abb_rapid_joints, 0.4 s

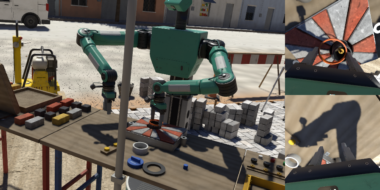R joints 91 44 -118 108 -99 64 -74, 529 -224 139, 0 0 -100, -65 -76 0, 54. L joints 73 25 -106 116 -116 77 61, 407 43 102, 1 0 -100, -58 -81 -1, 83. Torso joints 809. Base. Camera 1891 610 748, -87 -39 -30, -44 89 9
T_ROB_R: MoveAbsJ [90.9,44.3,-117.9,108.0,-98.6,63.7,-73.9], vmax, fine, tool0;
T_ROB_R: g_MoveTo 53.8;
T_ROB_L: MoveAbsJ [72.9,24.9,-106.3,116.3,-115.9,76.9,61.2], vmax, fine, tool0;
T_ROB_L: g_MoveTo 82.7;
Set_torso [809.4];
Set_base [0.0,0.0,0.0];

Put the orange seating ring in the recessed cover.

T_ROB_L: MoveAbsJ [70.7,21.4,-107.0,117.6,-118.4,78.3,66.3], vmax, fine, tool0;
T_ROB_L: g_MoveTo 78.8;
Set_base [0.1,0.0,0.0];
